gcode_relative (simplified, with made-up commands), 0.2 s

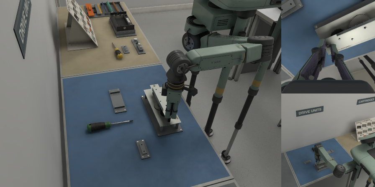R 498 363 103, 0 0 -100, -42 -91 0, 13. Base. Camera 831 999 814, -23 -72 -66, -96 28 2

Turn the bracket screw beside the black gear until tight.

G91 G1 X-0.5 Y-0.2 Z-0.2 A0.0 B0.0 C-0.1 S6.7
